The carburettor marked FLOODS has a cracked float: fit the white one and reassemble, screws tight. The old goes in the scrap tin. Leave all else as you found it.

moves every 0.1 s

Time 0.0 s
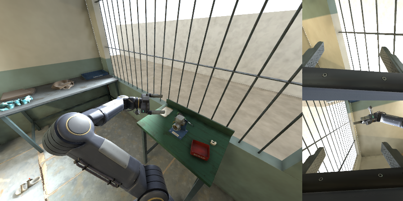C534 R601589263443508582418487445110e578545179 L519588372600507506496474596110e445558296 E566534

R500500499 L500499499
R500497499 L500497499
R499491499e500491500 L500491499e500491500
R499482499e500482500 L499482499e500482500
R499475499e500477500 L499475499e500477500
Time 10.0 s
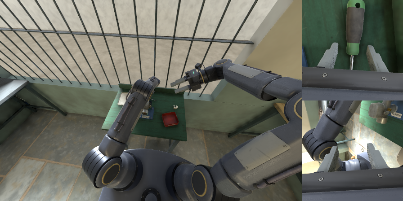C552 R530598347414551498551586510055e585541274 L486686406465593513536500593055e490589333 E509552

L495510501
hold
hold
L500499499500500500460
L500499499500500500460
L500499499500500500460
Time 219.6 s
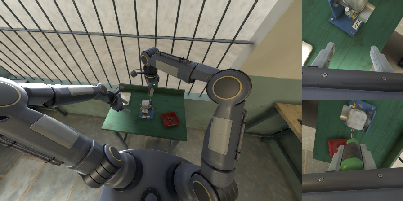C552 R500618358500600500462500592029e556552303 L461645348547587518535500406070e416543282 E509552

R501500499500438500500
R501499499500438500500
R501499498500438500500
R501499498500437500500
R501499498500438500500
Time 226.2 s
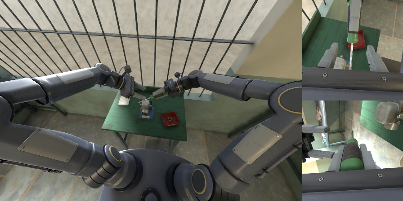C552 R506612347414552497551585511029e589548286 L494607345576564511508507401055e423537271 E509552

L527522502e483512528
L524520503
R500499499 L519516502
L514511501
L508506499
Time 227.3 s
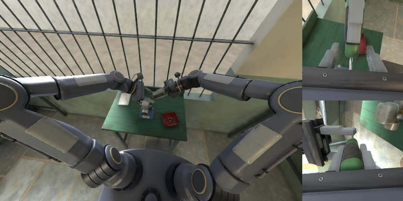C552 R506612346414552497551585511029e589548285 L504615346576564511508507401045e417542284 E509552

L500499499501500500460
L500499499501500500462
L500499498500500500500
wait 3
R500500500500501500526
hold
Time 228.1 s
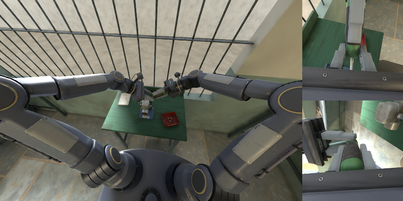C552 R506612346414552496551585511029e589548285 L504615347576564511508507401026e417542284 E509552

hold
L501499498
hold
R500499498
R508494498
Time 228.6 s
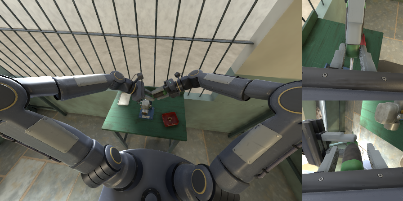C552 R506612346414552497551585511055e589548285 L504615346576564511508507401026e417542284 E509552

R523485499
R535478500
R539476500
R537477500 L498504507496492502500
R536478501 L494511520488478507500
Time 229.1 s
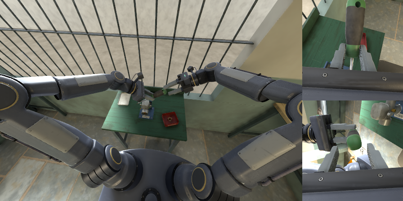C552 R524601347414552497551585511055e592546278 L504617348574566514515504401026e418542284 E509552

R529482500 L492516530483468510500
R518489500 L491518534482462511500
L490518534484460510500
L490517534486459508500
L490516534489458506500
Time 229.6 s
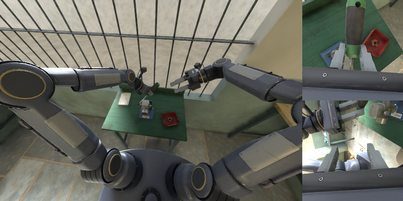C552 R530598347414552497551585511055e593545275 L499626366545583532574485435026e429540291 E509552

L489518534492456504500
L488519535495455503500
L488521536496454502500
L488524536496452502500
L488528535497451502500
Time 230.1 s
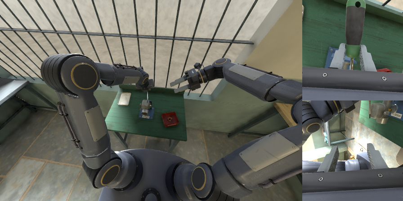C552 R530598347414552497551585511055e593545275 L493637385507589546598486511026e453540300 E509552

L487532535497451502500
L487539533495453501500
L487547531493453500500
L489553528492457501500
L491556525492460502500
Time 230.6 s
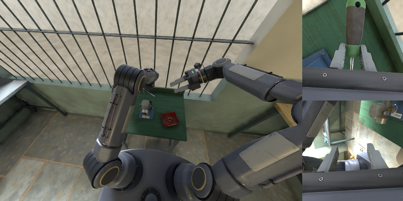C552 R530598347414552497551585511055e593545275 L487660401473593526560495580026e482560320 E509552

L493553518494470502500
R499499498 L495550512497479502500
L497545506499489501500
L499541502
L499530500
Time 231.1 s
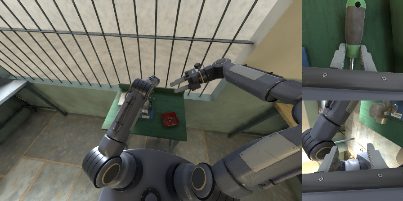C552 R530598347414552497551585511055e593545274 L486685406465593513536500593026e489587333 E509552

L499518499
L499507499
L500502499
hold
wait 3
R498499499
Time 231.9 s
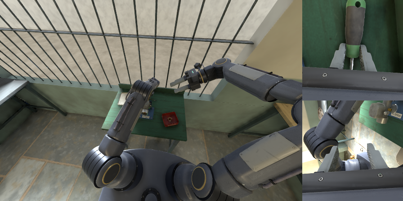C552 R530598347414552497551585511055e593545275 L486688406465593514536500593026e489590334 E509552

hold
R498499499
hold
hold
L500501500500500500524
hold
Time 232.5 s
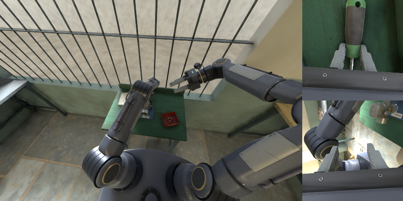C552 R529598347414552497551585511055e593545275 L486688406465593513536500593026e489590334 E509552

hold
hold
hold
L499499499
hold
hold
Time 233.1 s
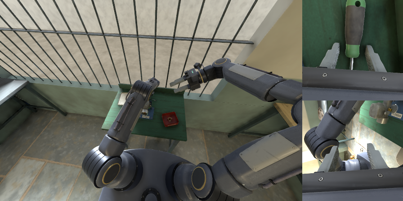C552 R529598347414552497551585511055e593545275 L486688406465593514536500593050e489590334 E509552

L499494499
L500480499
L502465498
L505454497
L508449495
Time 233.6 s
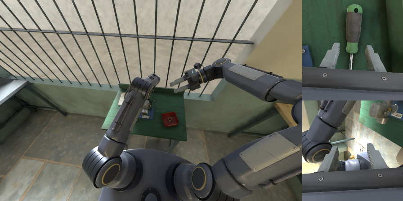C552 R529598347414552497551585511055e593545274 L487676405465593514536500593050e489583331 E509552

L511445494
L513445494
L513444494
L511453494
L506472497
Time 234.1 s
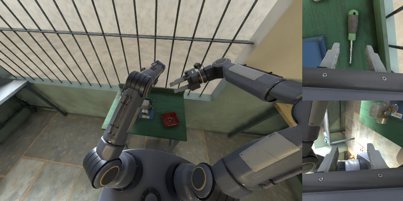C552 R529598347414552497551585511055e593545275 L493649403465593514536500593050e489570324 E509552

hold
hold
hold
hold
hold
L498499499
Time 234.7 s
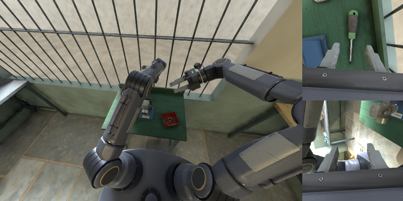C552 R529598347414552497551585511055e593545275 L494647403465593514536500593050e489569324 E509552

hold
hold
hold
hold
hold
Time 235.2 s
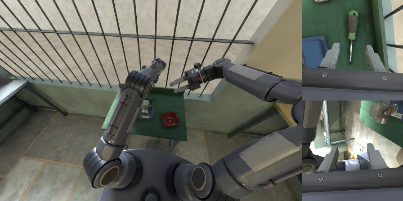C552 R529598347414552497551585511055e593545275 L493647403465593514536500593050e489569324 E509552

hold
hold
hold
hold
hold
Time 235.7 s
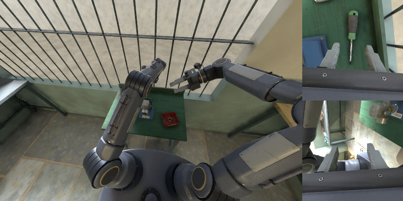C552 R529598347414552497551585511055e593545275 L493647403465593514536500593050e489569324 E509552

done
